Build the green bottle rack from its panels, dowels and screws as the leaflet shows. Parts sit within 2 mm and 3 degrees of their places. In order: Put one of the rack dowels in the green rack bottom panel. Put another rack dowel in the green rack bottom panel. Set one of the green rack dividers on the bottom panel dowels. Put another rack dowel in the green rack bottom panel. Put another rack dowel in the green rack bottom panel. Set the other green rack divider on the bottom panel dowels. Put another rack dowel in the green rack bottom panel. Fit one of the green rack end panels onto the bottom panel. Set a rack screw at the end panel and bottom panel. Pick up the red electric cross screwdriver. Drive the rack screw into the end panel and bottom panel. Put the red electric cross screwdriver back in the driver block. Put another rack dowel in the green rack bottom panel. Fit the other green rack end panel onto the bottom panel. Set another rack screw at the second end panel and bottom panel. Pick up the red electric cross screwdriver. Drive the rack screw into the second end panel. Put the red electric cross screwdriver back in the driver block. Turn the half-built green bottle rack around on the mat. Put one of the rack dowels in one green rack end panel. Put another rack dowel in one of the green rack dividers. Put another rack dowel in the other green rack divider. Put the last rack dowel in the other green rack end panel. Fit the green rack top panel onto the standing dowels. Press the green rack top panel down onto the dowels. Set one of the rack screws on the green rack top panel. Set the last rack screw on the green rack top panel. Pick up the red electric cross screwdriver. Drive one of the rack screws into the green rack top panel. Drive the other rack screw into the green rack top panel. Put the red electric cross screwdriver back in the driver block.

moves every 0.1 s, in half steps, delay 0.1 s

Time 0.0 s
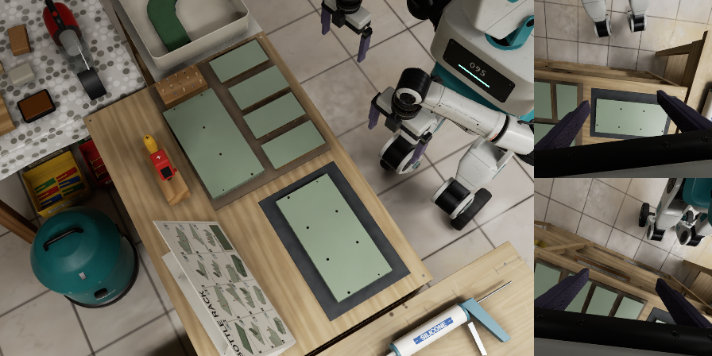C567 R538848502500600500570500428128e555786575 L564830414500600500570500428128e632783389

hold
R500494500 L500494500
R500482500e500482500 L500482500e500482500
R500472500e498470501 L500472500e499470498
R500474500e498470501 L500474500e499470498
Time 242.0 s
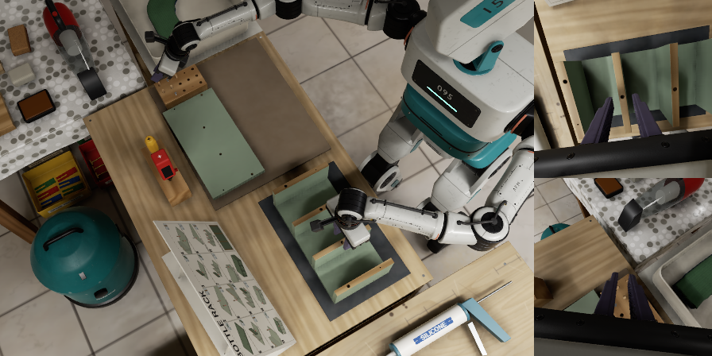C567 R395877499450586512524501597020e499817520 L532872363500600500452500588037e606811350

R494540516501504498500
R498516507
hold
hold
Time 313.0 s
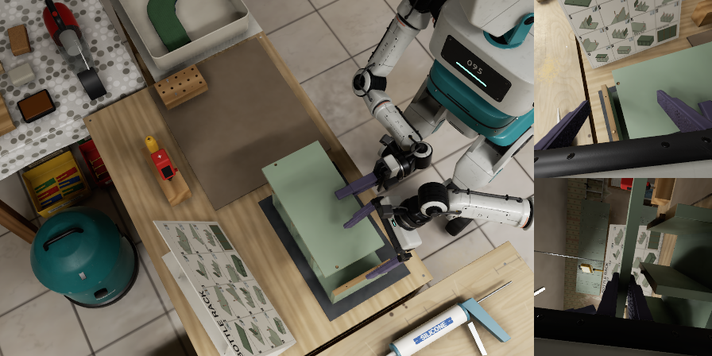C567 R531866388411499454498600501016e560879489 L540852349446582480466500594128e650805357

R524524462
R510514485
R503502497
hold
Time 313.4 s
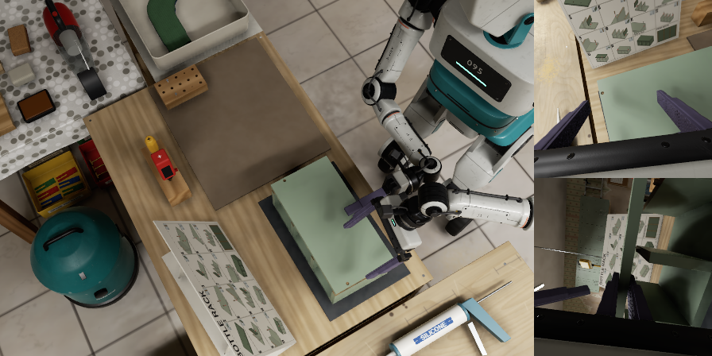C567 R535870381412499453499600501016e566878481 L540852349446582481466500594128e650805357

hold
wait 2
R500502500497502503500
R502506499
R502508501
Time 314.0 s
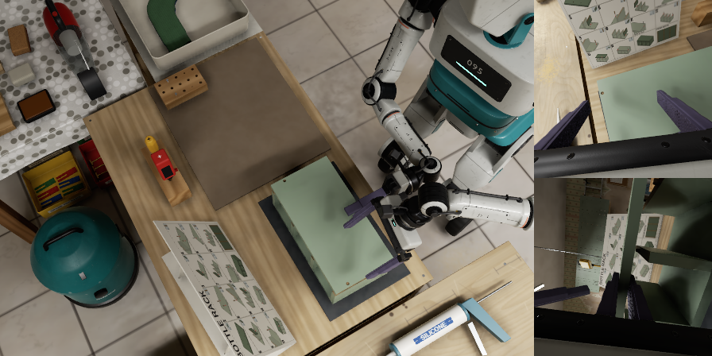C567 R535871381411499454499600500016e567878481 L540852349446582481466500594128e651805357

R501508502
R499510502 L501498502
R500508500
R502506499
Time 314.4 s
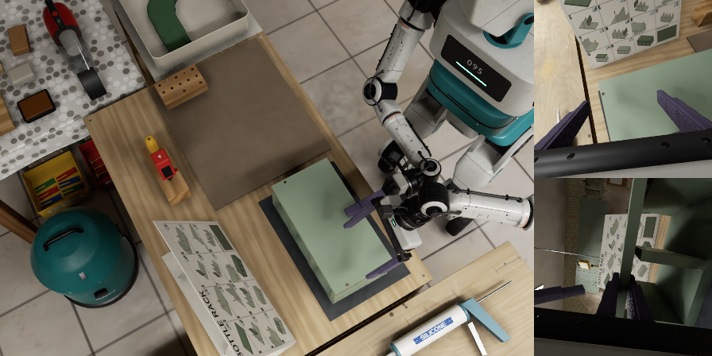C567 R535873381411499454499600500016e567879481 L540852349446582481466500594128e651805357

R500506500499502502500
hold
hold
R500500500499500502500
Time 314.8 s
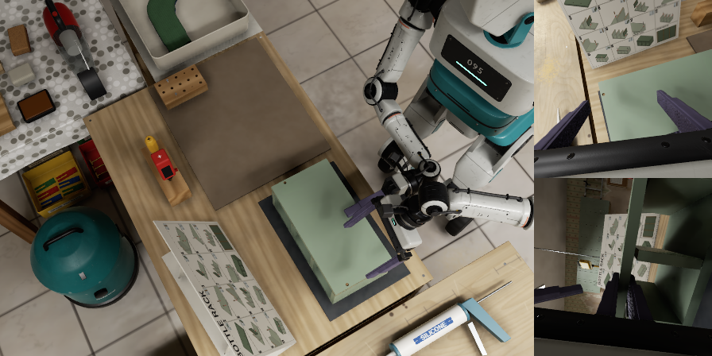C567 R535874381411498454498600499016e567879482 L540852349446582480466500594128e650805357

R500498500500500500526
hold
R500496500499500502500
hold
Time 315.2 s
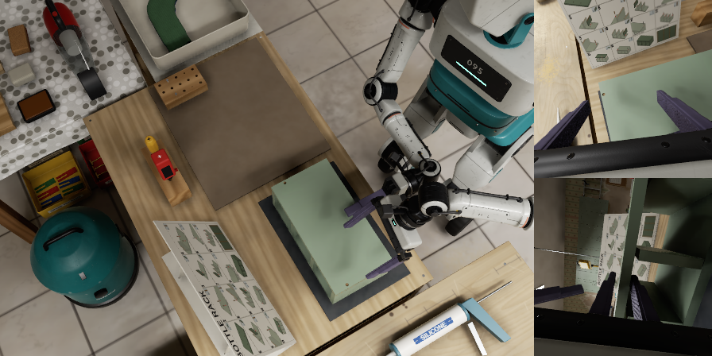C567 R536873381411499453499600499039e567879482 L540852349446582481466500594128e651805357

hold
R500502500
hold
hold
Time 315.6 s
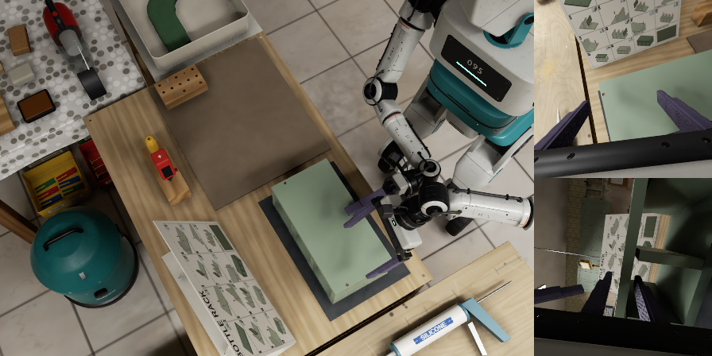C567 R535874381411498454498600499042e567879482 L540852349446582481466500594128e651805357

hold
hold
hold
R500502500
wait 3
R520500513
